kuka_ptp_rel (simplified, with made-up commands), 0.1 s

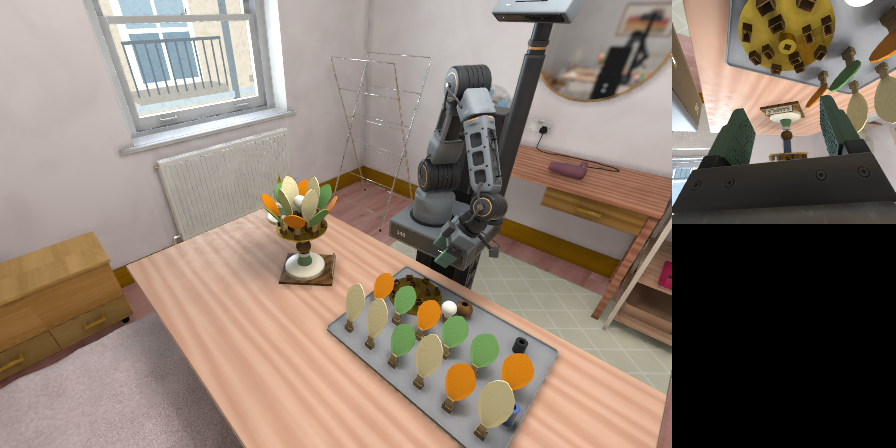R joints -51 9 136 -35 53 -45, 312 161 983, 23 -42 -88, 85 53 -3, 70. Torso joints 533. Base. Camera 1068 467 1573, -61 -58 -54, -69 73 -1

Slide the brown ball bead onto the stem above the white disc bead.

PTP_REL {A1 -2.66, A2 3.45, A3 -1.54, A4 -2.59, A5 -1.52, A6 2.41}
